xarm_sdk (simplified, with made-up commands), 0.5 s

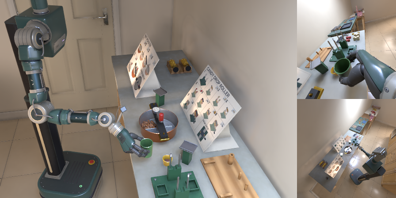R 629 -334 106, 77 26 -58, 31 -95 -2, 50, tips 15 12 124, 23 78 125, 6 77 125, -10 42 56, -22 42 51. Base. Camera 812 -1260 1048, -15 80 -58, 98 18 0
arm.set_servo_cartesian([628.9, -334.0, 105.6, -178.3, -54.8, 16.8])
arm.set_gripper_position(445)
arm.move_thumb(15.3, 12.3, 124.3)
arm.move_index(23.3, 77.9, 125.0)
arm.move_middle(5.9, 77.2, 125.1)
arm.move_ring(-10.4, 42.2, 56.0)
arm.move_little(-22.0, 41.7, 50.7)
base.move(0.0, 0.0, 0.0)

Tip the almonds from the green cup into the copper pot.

arm.set_servo_cartesian([636.1, -396.8, 56.7, -179.6, -55.2, 5.9])
arm.set_gripper_position(313)
arm.move_thumb(16.2, 31.0, 121.8)
arm.move_index(22.6, 68.9, 123.6)
arm.move_middle(6.5, 69.2, 123.3)
arm.move_ring(-10.6, 42.4, 55.8)
arm.move_little(-21.3, 40.9, 51.4)
base.move(0.1, 0.1, 0.0)
